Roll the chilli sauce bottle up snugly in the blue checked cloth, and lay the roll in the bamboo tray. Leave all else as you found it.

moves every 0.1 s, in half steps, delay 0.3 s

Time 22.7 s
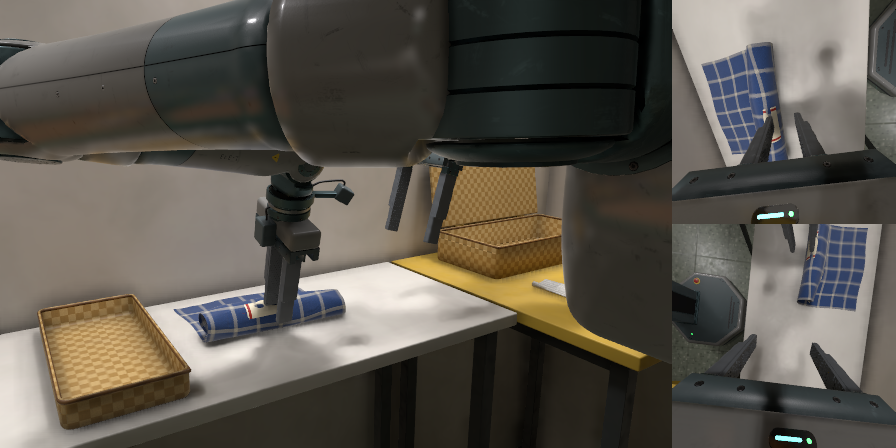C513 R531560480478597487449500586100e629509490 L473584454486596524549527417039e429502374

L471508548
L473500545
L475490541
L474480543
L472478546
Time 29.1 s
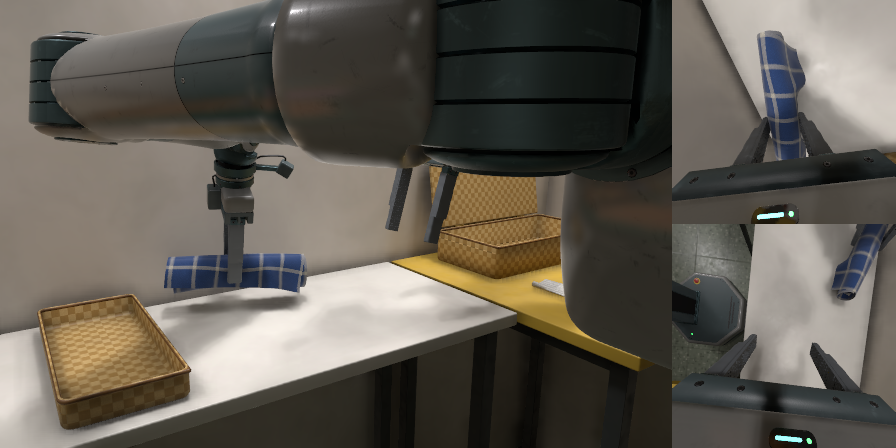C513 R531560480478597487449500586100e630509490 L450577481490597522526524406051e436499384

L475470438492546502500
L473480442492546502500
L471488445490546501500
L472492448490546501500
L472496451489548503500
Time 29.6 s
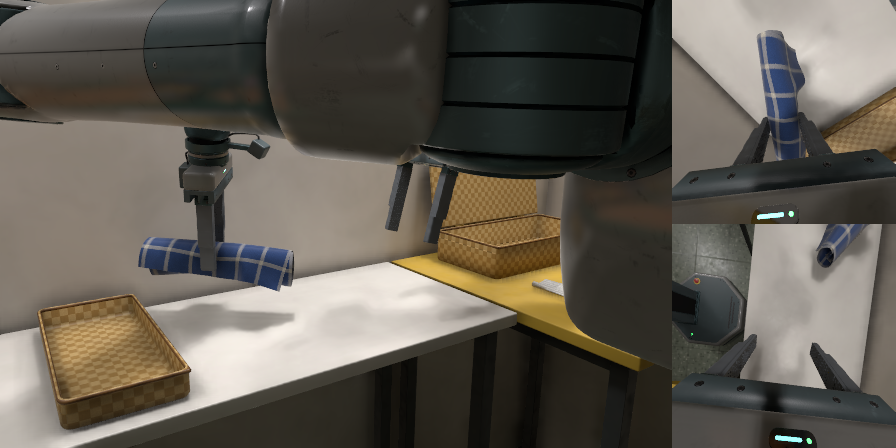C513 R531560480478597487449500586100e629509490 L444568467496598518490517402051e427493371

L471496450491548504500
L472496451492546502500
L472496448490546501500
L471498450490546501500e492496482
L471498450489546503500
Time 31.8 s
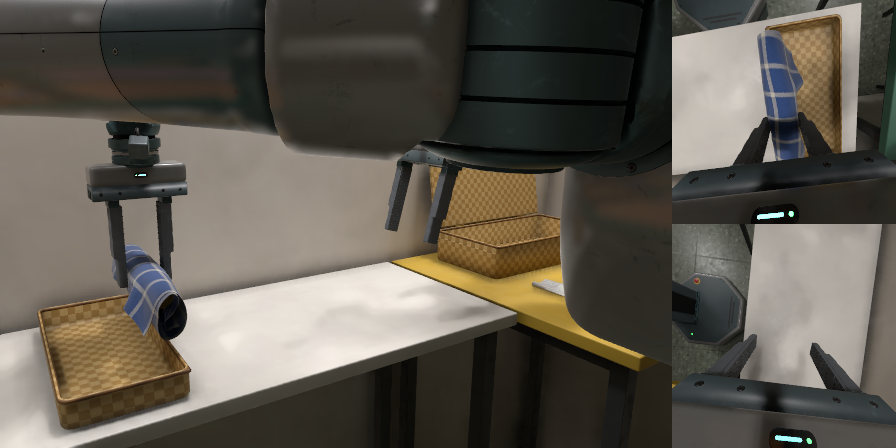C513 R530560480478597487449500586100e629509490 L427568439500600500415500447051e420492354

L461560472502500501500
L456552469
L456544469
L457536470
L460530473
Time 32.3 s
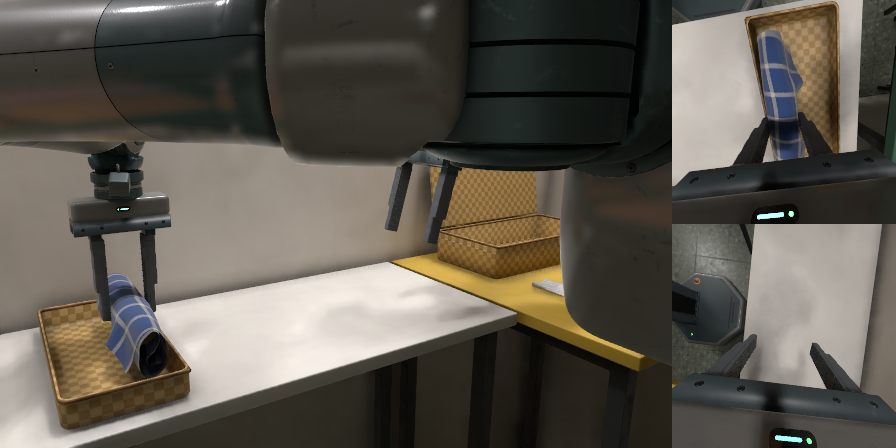C513 R530560480478597487449500586100e629509490 L419582434500600500415500447051e419499350

L470522479
L483514486
L493506492
hold
L499498497
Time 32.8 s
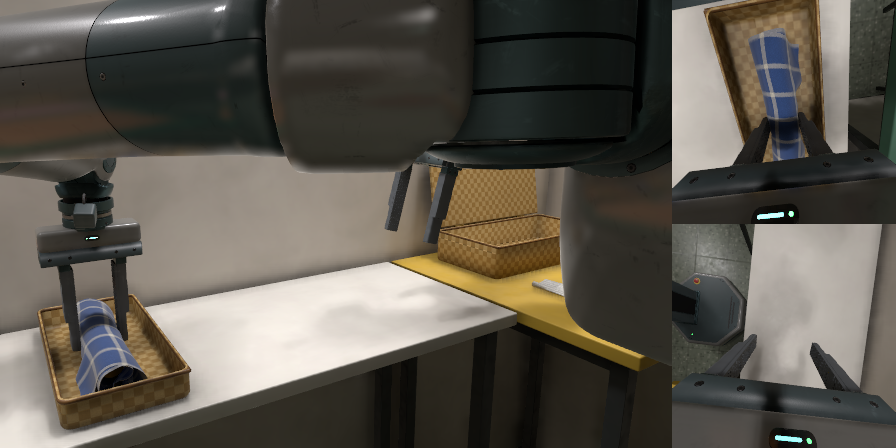C513 R530560480478597487449500586100e630509490 L412589430500600500415500447051e418503346

hold
hold
hold
L503496499
hold
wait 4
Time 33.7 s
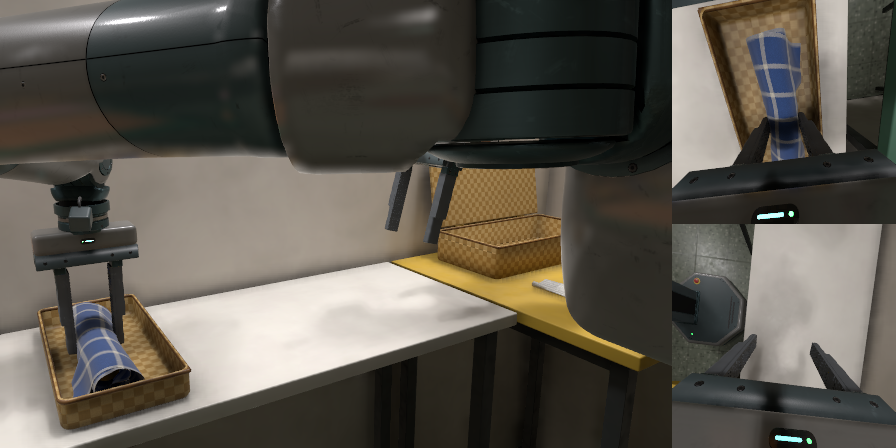C513 R530560480478597487449500586100e629509490 L411589429500600500415500447051e418503346

hold
hold
L501498498500500500515
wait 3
L504496500
L508494502
L513488505
L519480511
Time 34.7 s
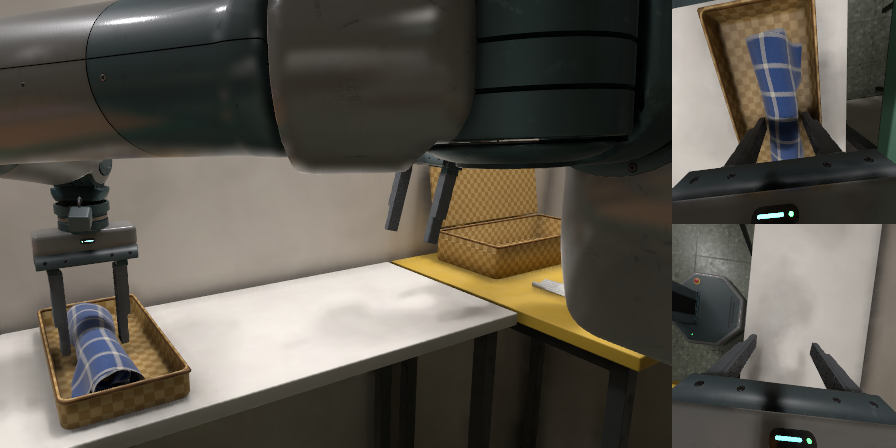C513 R530560480478597487449500586100e629509490 L411589429500600500415500447066e418503346

L526472514
L532468517
L535466519
L537466520
L537464520
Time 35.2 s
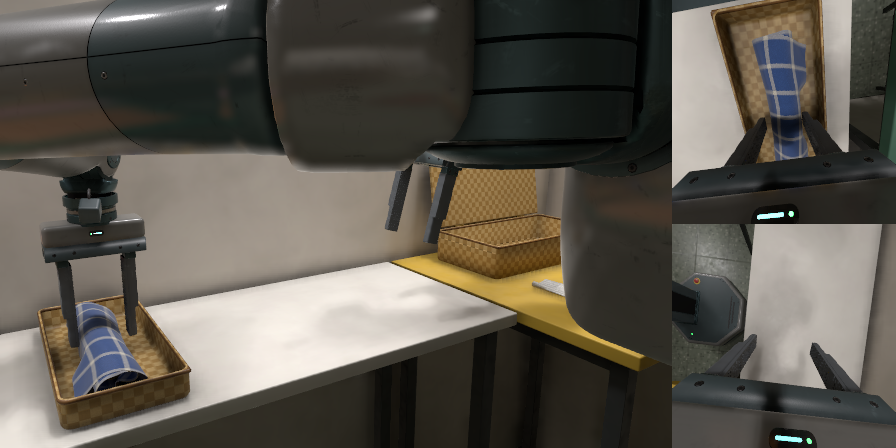C513 R530560480478597487449500586100e629509490 L414586431500600500415500447066e418502347

L533450518
L533434511500500500513
L532416495
L533406473500500500522
L534402446
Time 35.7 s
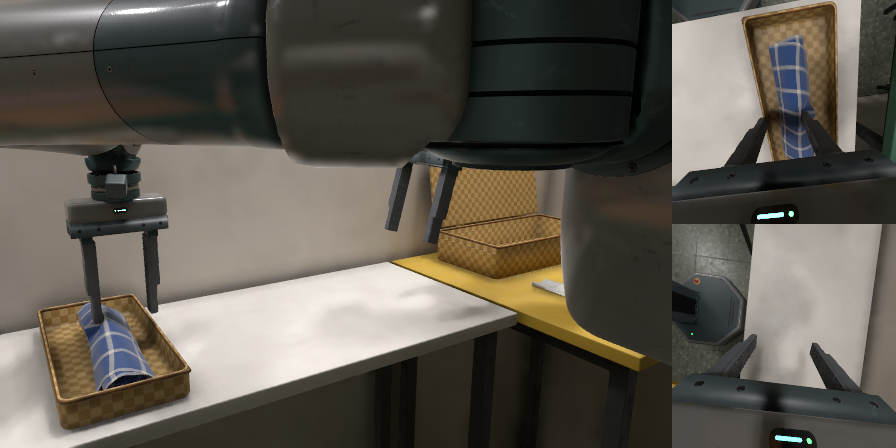C513 R530560480478597487449500586100e629509490 L421577436500600500415500447079e419498351

L531406430500500500509
L527424435e491466450
L521446450e494474460
L511470472
hold
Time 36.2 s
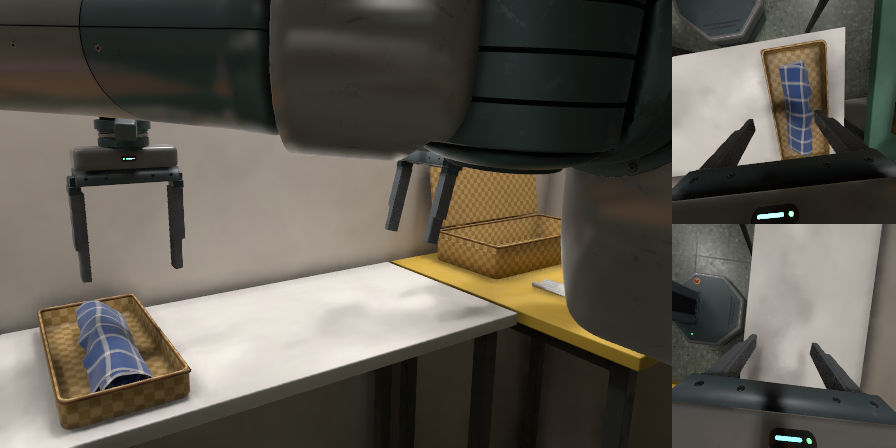C513 R530560479478597487449500586100e629509490 L428558426499600501415500447110e417490341

hold
hold
hold
hold
hold
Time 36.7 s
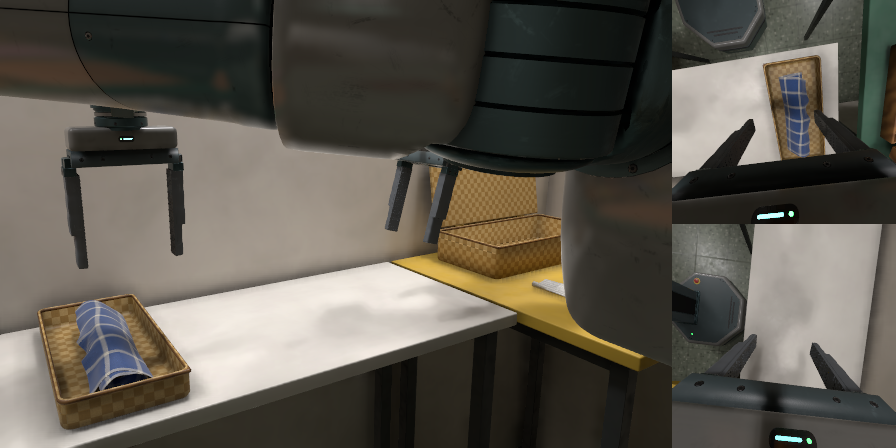C513 R530560480478597487449500586100e629509490 L429554423500600500415500447110e417487338

L503498499
hold
hold
hold
hold
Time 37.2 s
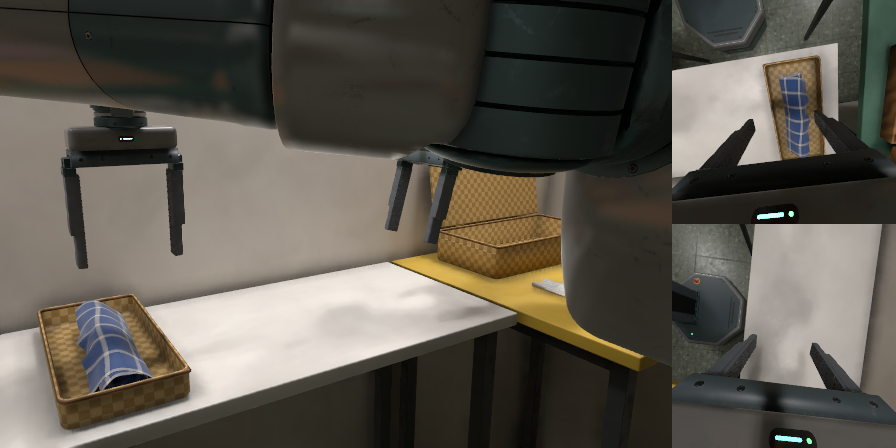C513 R530560480478597487449500586100e629509490 L429554423500600500415500447110e417487338

hold
hold
hold
hold
hold
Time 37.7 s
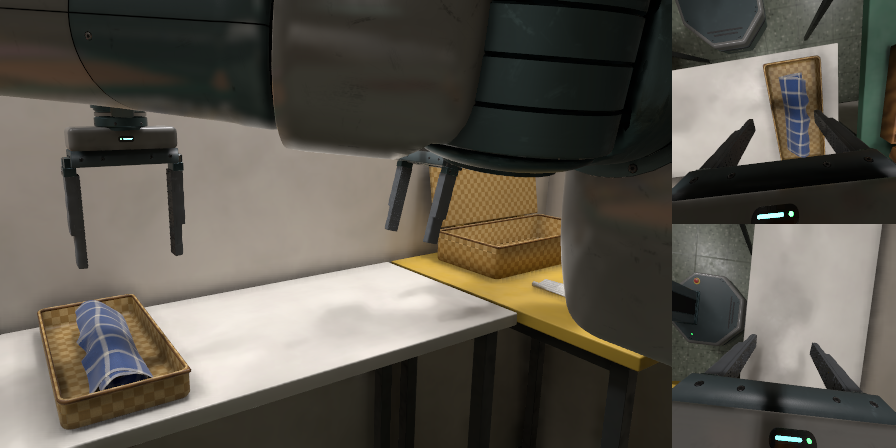C513 R530560480478597487449500586100e629509490 L429554423500600500415500447110e417487338

done
